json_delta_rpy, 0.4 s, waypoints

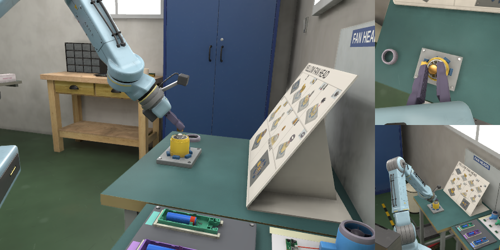R 587 102 98, 69 -11 -71, -15 -99 0, 17. Base. Camera 378 -584 298, 31 91 -27, 95 -31 3

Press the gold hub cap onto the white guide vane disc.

{"arm": {"position": {"x": -0.2, "y": -0.8, "z": -15.7}, "rotation": {"roll": 0.3, "pitch": 0.3, "yaw": -0.1}, "grip": 0.11}, "base": {"forward": 0.0, "left": -0.1, "turn_left": 0.0}}
